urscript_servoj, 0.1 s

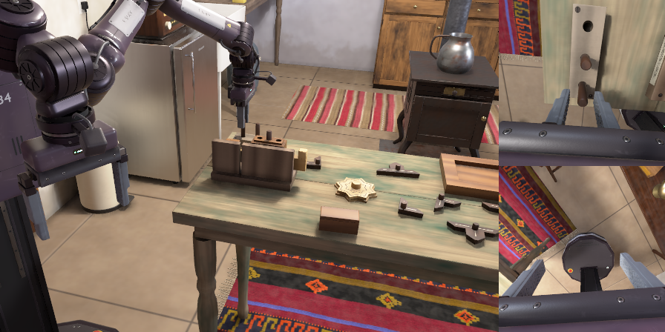R joints 159 -4 -136 95 -28 64 -163, 443 27 284, 0 0 -100, 0 -100 0, 110. L joints 39 131 -93 80 -48 37 83, 18 738 78, 0 0 -100, 50 -86 0, 34. Torso joints 643. Base. Camera 989 -182 660, -62 61 -49, 69 72 1
servoj([2.7768, -0.0643, -2.3819, 1.6637, -0.4808, 1.1207, -2.8415]) # right
rq_move(0) # right
servoj([0.6823, 2.2927, -1.6315, 1.4018, -0.8387, 0.6529, 1.4491]) # left
rq_move(175) # left
set_torso([0.643])
set_base([0.000, 0.000, 0.0000])

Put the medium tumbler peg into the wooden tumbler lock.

servoj([2.7765, -0.0651, -2.3817, 1.6629, -0.4808, 1.1210, -2.8413]) # right
servoj([0.6808, 2.2904, -1.6314, 1.3993, -0.8396, 0.6546, 1.4484]) # left
rq_move(254) # left
set_base([0.000, 0.000, -0.0002])
